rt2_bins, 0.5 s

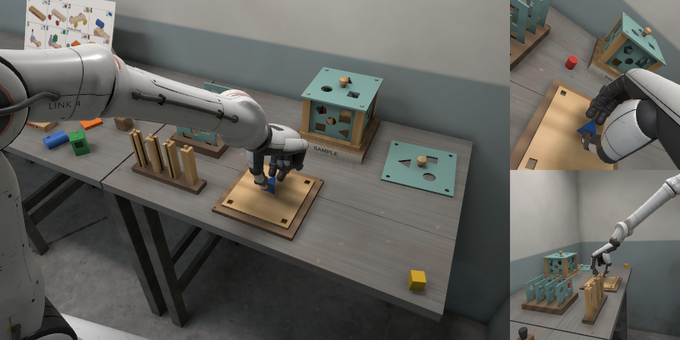R 594 -208 61, 0 1 -100, 94 -33 0, 26, tips 22 44 175, 34 93 178, 8 91 177, -14 60 81, -32 59 73. Base. Camera -77 -391 711, 71 23 -67, 28 -96 -3

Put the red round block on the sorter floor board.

0 201 150 142 85 143 142 162 128 124 128 128 131 128 128 132 129 128 126 134 129 126 136 128 128 128
